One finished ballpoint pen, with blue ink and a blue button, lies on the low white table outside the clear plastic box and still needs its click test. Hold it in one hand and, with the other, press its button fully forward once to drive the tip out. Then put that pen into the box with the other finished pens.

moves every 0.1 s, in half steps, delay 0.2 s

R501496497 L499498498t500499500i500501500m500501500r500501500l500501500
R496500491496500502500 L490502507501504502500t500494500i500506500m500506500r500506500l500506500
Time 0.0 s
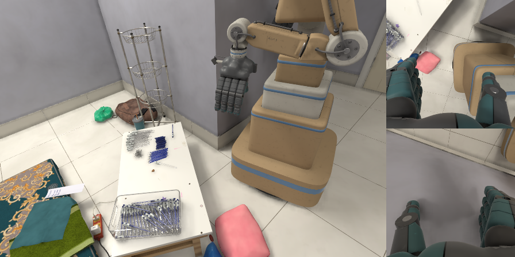C538 R625590607490588546444534424156t500404681i543593684m514593684r486593684l457593684e712525556 L535614449500600499554500584156t500597680i543407683m514407683r486407683l457407683e609556415

R489508479491498504500 L475508517500508504500t500488500i500512500m500512500r500512500l500512500
R481514465483498507500 L458516529500514504500t500488500i500512500m500512500r500512500l500512500
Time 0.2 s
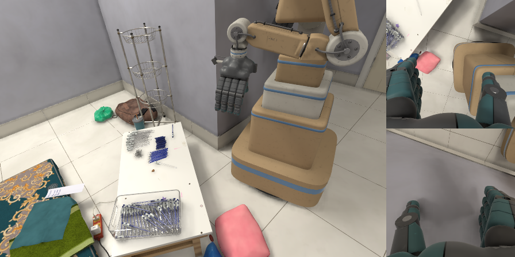C538 R625590606489589545444532424156t500404681i543593684m514593684r486593684l457593684e712525556 L534614450500600500555500583156t500595681i543408684m514408684r486408684l457408684e608557415

R476518454477496508500 L443520540501518506500t500489500i500511500m500511500r500511500l500511500
R472522445472496510500 L430524550499522509500t500490499i500511500m500511500r500511500l500511500
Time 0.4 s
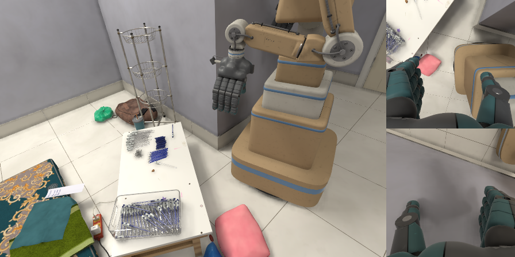C538 R623592602487591540444527421156t500404681i543593684m514593684r486593684l457593684e712526555 L530616453498600500559502581145t500588681i543417684m514417684r486417684l457417684e605559418

R471526438468496512500 L424526557499526509500t500490500i500504500m500504500r500504500l500504500
R471526436466494512500 L421526560498528512500t500497500i500504500m500504500r500504500l500504500
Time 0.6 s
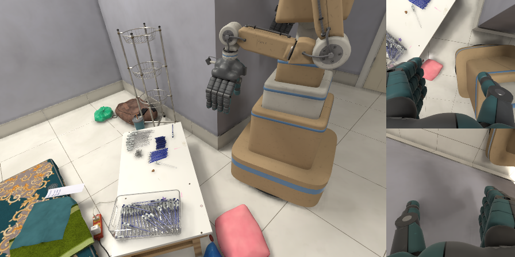C538 R620594596483594530445516418156t500404681i543593684m514593684r486593684l457593684e711527555 L522619459495600500566504575133t500582681i543423684m514423684r486423684l457423684e598562422

R471522436464494511500 L419526561498528512500t500497500i500503500m500503500r500503500l500503500
R471520438464494511500 L420526563498528512500t500501500i500499500m500499500r500499500l500499500
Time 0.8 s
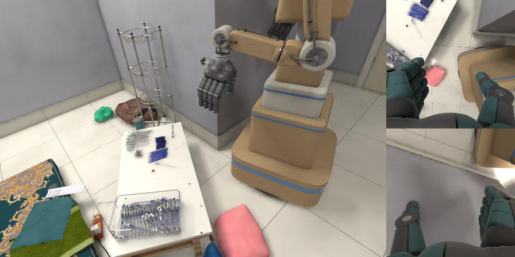C538 R618597591480596521446507416156t500404681i543593684m514593684r486593684l457593684e711527554 L516621464493600500571505570127t500578681i543425684m514425684r486425684l457425684e594563425

R472518440464494513500 L420524563498528512500t500492501i500502500m500502500r500502500l500502500
R471518443464496513500 L422524562499528513500t500499500i500502500m500502500r500502500l500502500
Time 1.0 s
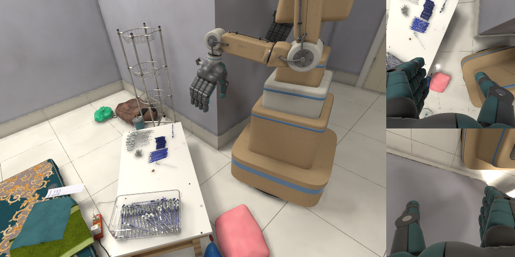C538 R613600583474597505448491415156t500404681i543593684m514593684r486593684l457593684e709529555 L504625472488599499580510559125t500578681i543427684m514427684r486427684l457427684e583566432

R471514447464496513500 L423524564499528513500t500497500i500502500m500502500r500502500l500502500
R470512450465496515500 L424524567499528513500t500486501i500506501m500506501r500506501l500506501
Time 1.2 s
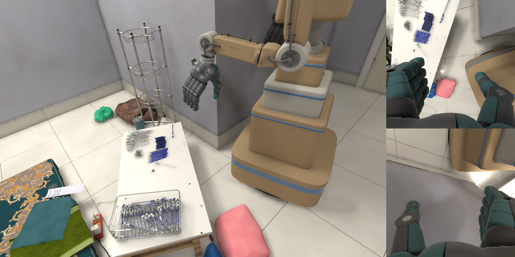C538 R610602576470595492450477416156t500404681i543593684m514593684r486593684l457593684e708530555 L495628479484599500585514550122t500575681i543427684m514427684r486427684l457427684e576566436

R470510456467496514500 L425522569497528514500t500499500i500501500m500501500r500501500l500501500
R472506460467496514500 L429520572496528517500t500490500i500505500m500505500r500505500l500505500
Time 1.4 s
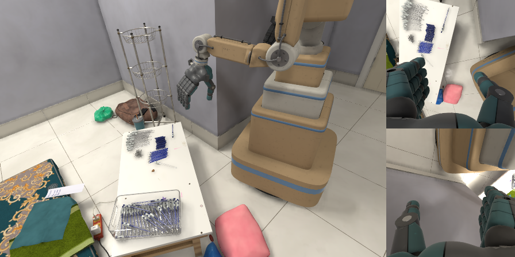C538 R607604571465591479453464419156t500404681i543593684m514593684r486593684l457593684e707532555 L487631487480598501590518541119t500573681i543428684m514428684r486428684l457428684e569566441

R471504462466498517500 L435520576496530517500t500505498i500499499m500499499r500499499l500499499
R472504466466500517500 L439520581496530517500
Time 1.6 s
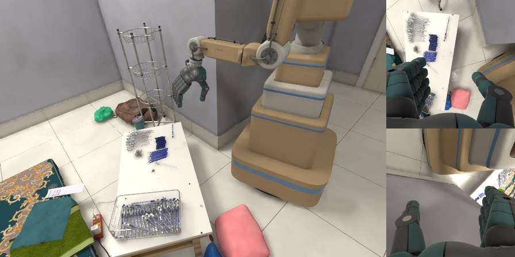C538 R604604567462588471456455423156t500404681i543593684m514593684r486593684l457593684e706533555 L481634492477597501592522533114t500570682i543430684m514430684r486430684l457430684e565566443

R476504469468502516500 L440520584495530518500
R477502471468502516500 L445518585495530519500i500498500m500498500r500498500l500498500
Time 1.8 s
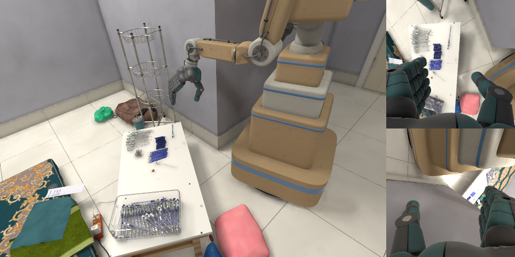C538 R601605563457581459459442429156t500404681i543593684m514593684r486593684l457593684e704535555 L473636501472596502594527522112t500569681i543431684m514431684r486431684l457431684e560565449

R477500473467502514500 L447516584495532519500i500499500m500499500r500499500l500499500
R479500476467502514500 L455512578495530519500t500502500
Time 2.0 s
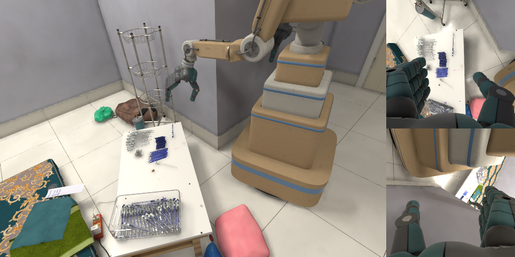C538 R597605559451570448464429439156t500404681i543593684m514593684r486593684l457593684e701539554 L465639513464593504593535507118t500573680i543429683m514429683r486429683l457429683e551561459

R479500476468504516500 L464508568496524517500
R483500477468504516500 L476506551497520514500
